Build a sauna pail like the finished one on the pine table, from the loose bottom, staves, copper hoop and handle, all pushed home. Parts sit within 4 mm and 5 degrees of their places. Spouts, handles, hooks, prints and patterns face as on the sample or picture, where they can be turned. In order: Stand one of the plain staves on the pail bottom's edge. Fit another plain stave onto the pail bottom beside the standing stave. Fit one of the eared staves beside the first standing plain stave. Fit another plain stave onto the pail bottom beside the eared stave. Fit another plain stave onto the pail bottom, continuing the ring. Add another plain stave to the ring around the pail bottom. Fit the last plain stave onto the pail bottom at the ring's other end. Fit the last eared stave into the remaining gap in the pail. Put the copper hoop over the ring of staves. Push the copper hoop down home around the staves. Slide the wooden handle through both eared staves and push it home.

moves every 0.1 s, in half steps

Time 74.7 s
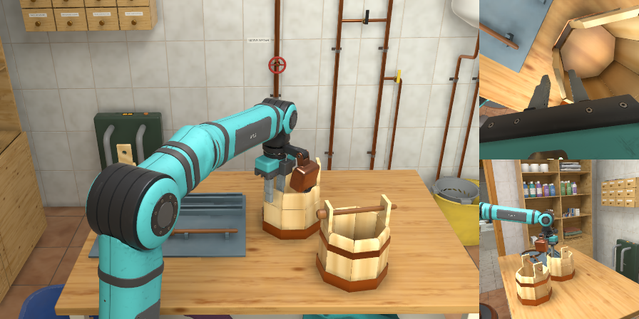C527 R522677536499600500570501571035

hold
R497494497
R497480497
R497460497
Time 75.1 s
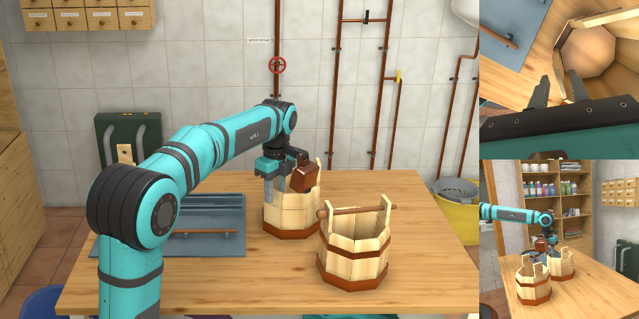C527 R522677535499600500570501571035

R499424499
R497392500
R493366501501498501500
R482360504501496501500
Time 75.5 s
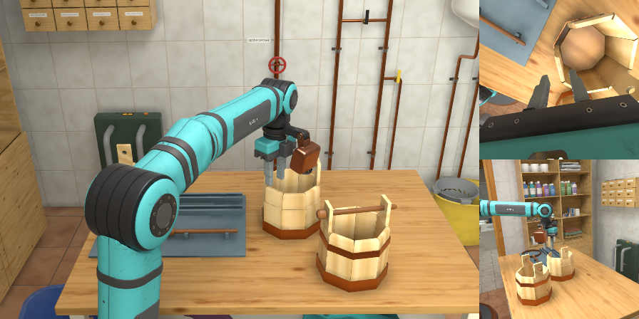C527 R522661536499600500570501571035

R453378515500490500500
R419404528500484500500
R384440543500478500500
R362468553500472500500
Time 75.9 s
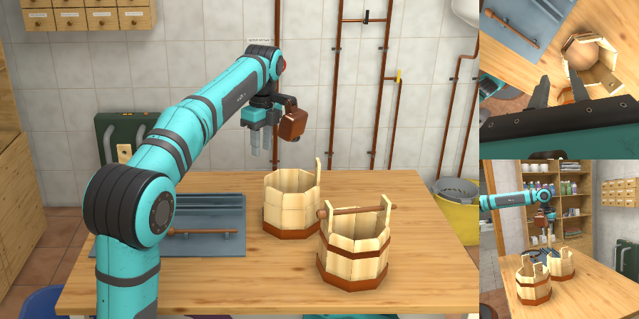C527 R511643540499600500564501577035

R351490556500470500500
R348500558500470500500
R346504558500470500500
R346504559500470500500
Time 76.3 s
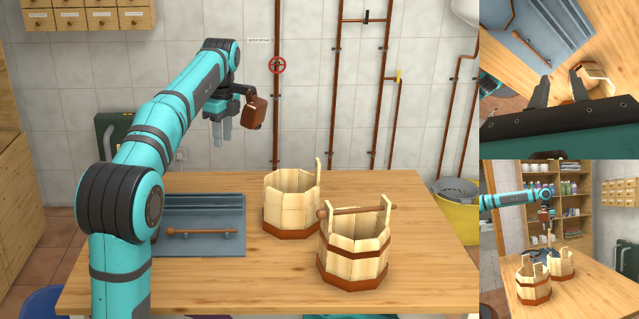C527 R485642550500600500549500587035

R345504560501468502500
R346504560501468502500
R346504558501468502500
R346506558500470500500
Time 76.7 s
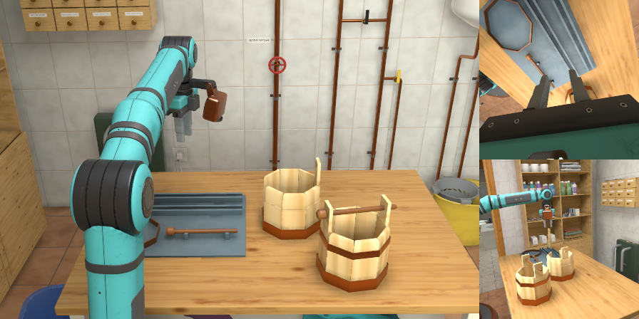C527 R459643561500600500532500595035

R346506558500470500500
R348506558501470502500
R355508557500470502500
R365510552502472502500
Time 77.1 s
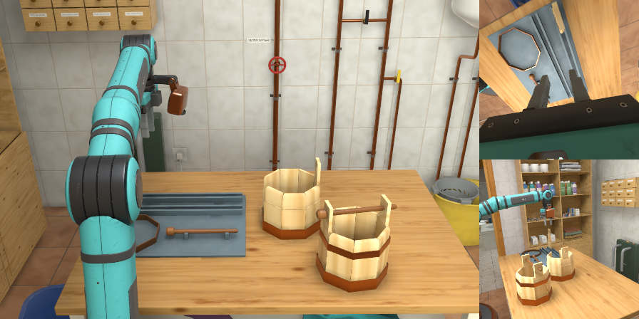C527 R433644571501600499514501599035

R387520544502478502500
R413528533500484502500
R449534519500490502500
R478534507
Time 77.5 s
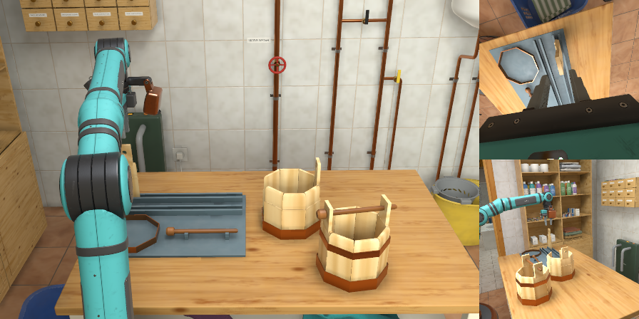C527 R416649578500600500503500600035

R496520498
R502506496
hold
hold
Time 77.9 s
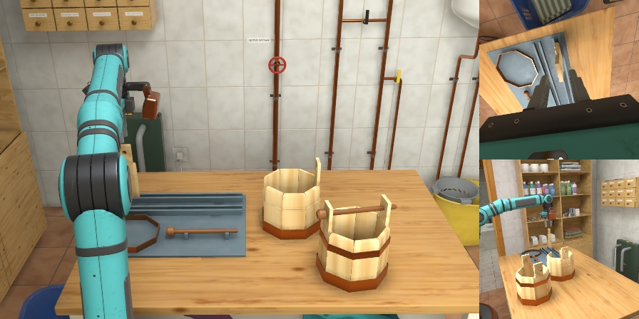C527 R415651578500600500502500600035

hold
hold
R506498498
hold
hold
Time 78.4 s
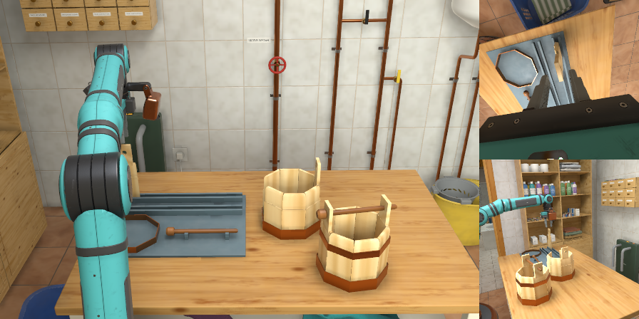C527 R415652578500600500502500600035

hold
hold
R502506498
R500516498502498500500
R500532498
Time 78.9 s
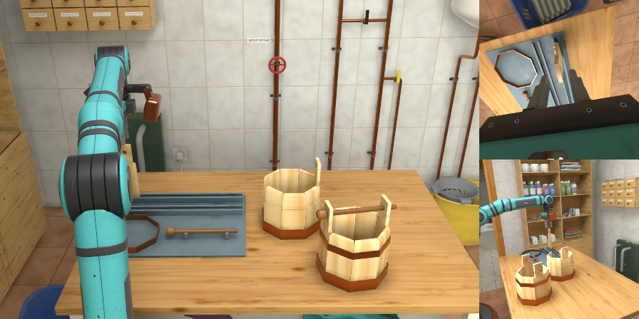C527 R415654578500600500502500600035

R500542498
R502538498
R502530500
hold
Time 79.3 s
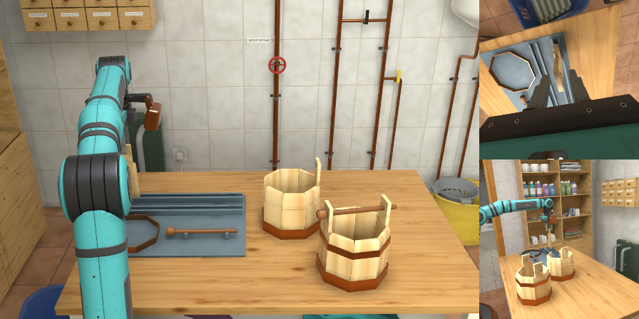C527 R415660578500600501501499600035

R500504498500500500465
hold
hold
hold
R502494498
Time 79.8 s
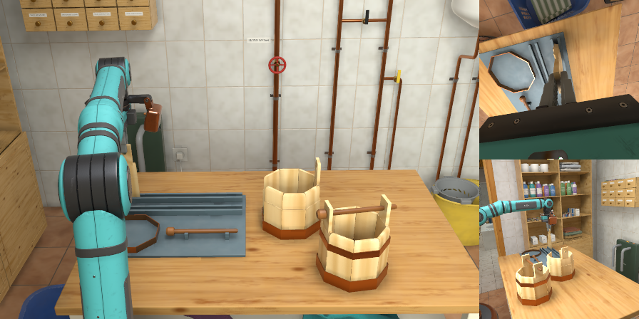C527 R415661578500600500501500600008

R502482498
R504466498
R510448494500504500500
R522438490500510500500
